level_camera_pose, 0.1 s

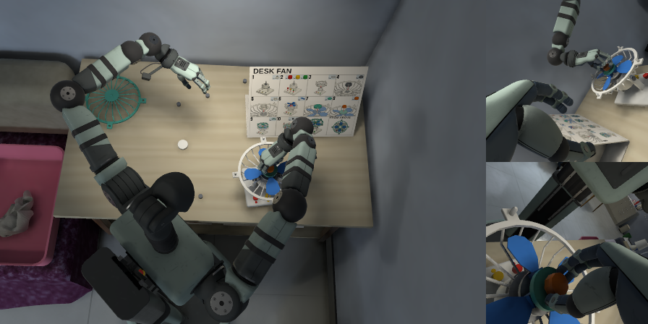R 163 1396 531, -3 100 -3, -86 -4 -50, 25, tips 12 20 105, 20 58 105, 5 57 105, -8 34 55. L -84 1267 754, 36 92 -15, -84 39 38, 53, tips 12 -6 104, 20 -72 105, 5 -72 105, -8 -34 55. Base. Camera 1580, 5 93 37, 100 -5 0
R541849383497600497414496450025t500500500i500500500m500500500r500500500 L479817438536592485416539538053t500500500i500500500m500500500r500500500 B500500500

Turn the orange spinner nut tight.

R541849383496600499400496496008t503521493i499492497m500492496r500500498 Lr500500501
